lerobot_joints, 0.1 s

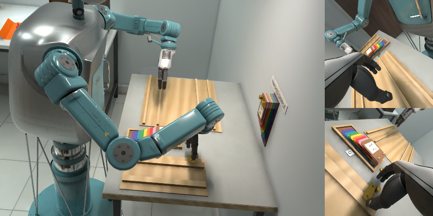R joints 57 31 -37 88 75 -99 -58, 503 -192 39, 1 -18 -98, -11 98 -18, 61, tips 15 10 125, 21 85 126, 4 85 125. L joints 56 57 -46 126 94 -75 -31, 375 166 98, 0 0 -100, -1 100 0, 65, tips 15 -7 124, 21 -86 125, 4 -86 125. Torso joints 272. Base. Camera 390 -1080 808, 0 83 -56, 100 5 7
{"right_j1.pos": 57.4, "right_j2.pos": 30.9, "right_j3.pos": -37.4, "right_j4.pos": 87.5, "right_j5.pos": 75.3, "right_j6.pos": -98.7, "right_j7.pos": -57.7, "right_grip.pos": 63, "right_thumb_x.pos": 15.0, "right_thumb_y.pos": 9.5, "right_thumb_z.pos": 124.6, "right_index_x.pos": 21.1, "right_index_y.pos": 85.2, "right_index_z.pos": 125.6, "right_middle_x.pos": 4.2, "right_middle_y.pos": 85.0, "right_middle_z.pos": 125.3, "left_j1.pos": 56.4, "left_j2.pos": 57.0, "left_j3.pos": -46.2, "left_j4.pos": 125.6, "left_j5.pos": 94.5, "left_j6.pos": -75.3, "left_j7.pos": -31.4, "left_grip.pos": 68, "left_thumb_x.pos": 14.8, "left_thumb_y.pos": -6.5, "left_thumb_z.pos": 124.4, "left_index_x.pos": 21.1, "left_index_y.pos": -86.4, "left_index_z.pos": 125.1, "left_middle_x.pos": 3.9, "left_middle_y.pos": -86.4, "left_middle_z.pos": 125.3, "t1.pos": 271.6, "forward.pos": 0.0, "left.pos": 0.0, "turn_left.pos": 0.0}

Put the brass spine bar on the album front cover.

{"right_j1.pos": 58.6, "right_j2.pos": 29.8, "right_j3.pos": -40.6, "right_j4.pos": 89.7, "right_j5.pos": 69.6, "right_j6.pos": -99.7, "right_j7.pos": -49.6, "right_grip.pos": 59, "right_thumb_x.pos": 15.0, "right_thumb_y.pos": 13.5, "right_thumb_z.pos": 124.6, "right_index_x.pos": 21.1, "right_index_y.pos": 82.2, "right_index_z.pos": 125.6, "right_middle_x.pos": 4.2, "right_middle_y.pos": 82.0, "right_middle_z.pos": 125.3, "left_j1.pos": 56.4, "left_j2.pos": 57.0, "left_j3.pos": -46.2, "left_j4.pos": 125.6, "left_j5.pos": 94.5, "left_j6.pos": -75.3, "left_j7.pos": -31.4, "left_grip.pos": 68, "left_thumb_x.pos": 14.9, "left_thumb_y.pos": -6.2, "left_thumb_z.pos": 124.5, "left_index_x.pos": 21.0, "left_index_y.pos": -86.6, "left_index_z.pos": 125.1, "left_middle_x.pos": 4.0, "left_middle_y.pos": -86.4, "left_middle_z.pos": 125.3, "t1.pos": 271.6, "forward.pos": 0.0, "left.pos": 0.0, "turn_left.pos": 0.0}
